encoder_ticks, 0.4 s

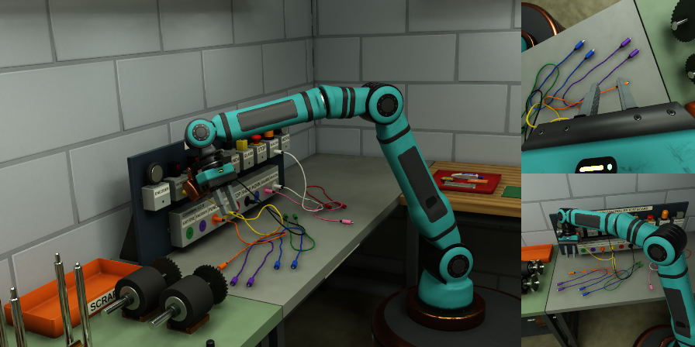R joints -56 20 79 20 96 54, 410 657 172, -42 -2 -91, -4 100 -1, 32. Camera -694 1761 668, 64 -72 -25, -75 -65 -5
1408,2274,2952,2273,3136,2658,32

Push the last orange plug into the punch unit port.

1419,2215,3055,2340,2910,3064,32
